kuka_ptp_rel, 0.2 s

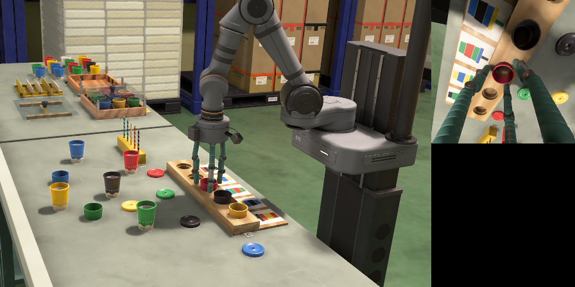R joints -14 37 25 140 -6 18 -6, 437 -58 50, -1 0 -100, 34 94 -1, 63. Torso joints 786. Base. Camera 1114 1258 706, -44 -83 -34, -89 45 6

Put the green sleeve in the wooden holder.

PTP_REL {A1 0.25, A2 -0.38, A3 -1.60, A4 -0.05, A5 -0.33, A6 1.88, A7 -0.51}
